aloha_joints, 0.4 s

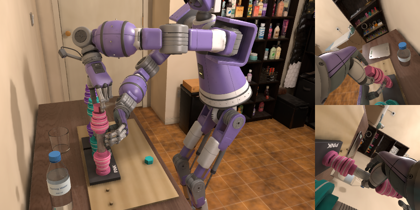R joints 71 -11 -78 48 3 6 -39, 570 302 159, 88 44 -15, -45 89 0, 34, tips 15 23 124, 21 71 126, 4 73 125, -12 73 122. L joints 119 28 -105 59 76 -112 131, 577 305 294, 0 0 -100, 29 -96 0, 29, tips 15 -16 124, 15 -77 125, 6 -44 74, -10 -40 66. Torso joints 486. Base. Camera 666 1133 677, -30 -85 -42, -95 32 3
[2.076, 0.496, -1.826, 1.033, 1.326, -1.963, 2.295, 0.30, 0.015, -0.016, 0.124, 0.015, -0.077, 0.125, 0.006, -0.044, 0.074, -0.010, -0.040, 0.066, 1.238, -0.192, -1.362, 0.842, 0.051, 0.108, -0.673, 0.35, 0.015, 0.023, 0.124, 0.021, 0.071, 0.126, 0.004, 0.073, 0.125, -0.012, 0.073, 0.122, 0.486, 0.000, 0.000, 0.000]

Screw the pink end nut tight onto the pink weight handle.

[2.086, 0.489, -1.840, 1.022, 1.344, -1.963, 2.307, 0.29, 0.015, -0.019, 0.124, 0.015, -0.075, 0.125, 0.006, -0.044, 0.074, -0.010, -0.040, 0.066, 1.241, -0.194, -1.363, 0.839, 0.051, 0.109, -0.672, 0.25, 0.016, 0.030, 0.123, 0.021, 0.064, 0.125, 0.004, 0.068, 0.125, -0.012, 0.068, 0.122, 0.485, 0.000, 0.000, 0.000]
